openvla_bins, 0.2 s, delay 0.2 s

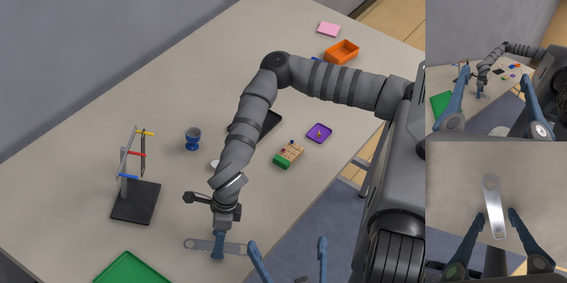R 16 269 1734, -8 70 71, 7 -70 71, 59. L 145 205 1264, -11 -66 74, 99 -4 11, 124. Camera 2233, 8 -70 -71

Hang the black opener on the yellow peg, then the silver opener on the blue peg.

128 128 128 128 128 128 101 128 128 128 128 128 128 255
